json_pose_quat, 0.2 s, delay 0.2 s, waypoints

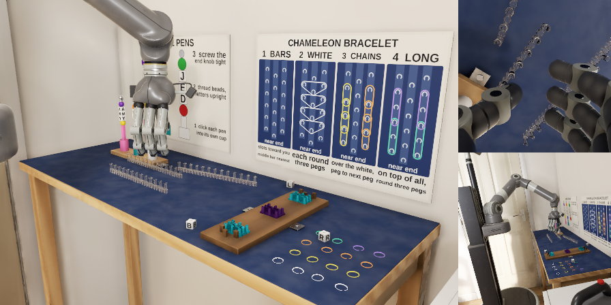R 562 42 77, -9 -4 -100, -89 -45 10, 25, tips 0 -25 176, 30 23 178, 0 23 178, -30 23 178. Base. Camera -156 -706 336, 78 57 -26, 59 -81 0
{"arm": {"position": [0.562, 0.042, 0.077], "rotation": [0.040, 0.851, -0.522, -0.028], "gripper": 0.025, "thumb": [0.000, -0.025, 0.176], "index": [0.030, 0.023, 0.178], "middle": [0.000, 0.023, 0.178], "ring": [-0.030, 0.023, 0.178]}, "base": [0.000, 0.000, 0.000]}

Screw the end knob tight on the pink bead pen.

{"arm": {"position": [0.572, 0.052, 0.069], "rotation": [0.010, 0.783, -0.621, -0.033], "gripper": 0.026, "middle": [0.000, 0.024, 0.178], "ring": [-0.030, 0.023, 0.177]}, "base": [0.000, 0.000, -0.001]}
